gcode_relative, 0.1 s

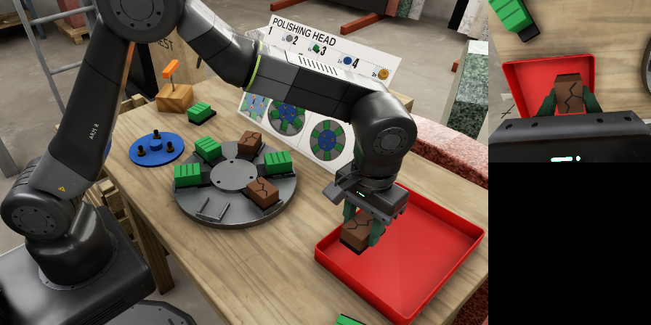R 483 -395 90, 0 0 -100, -4 100 0, 44. Base. Camera 67 -642 631, 44 63 -64, 79 -61 -6

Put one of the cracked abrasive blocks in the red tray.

G91 G1 X-0.2 Y0.1 Z-3.7 A0.0 B0.0 C0.0 S33.6
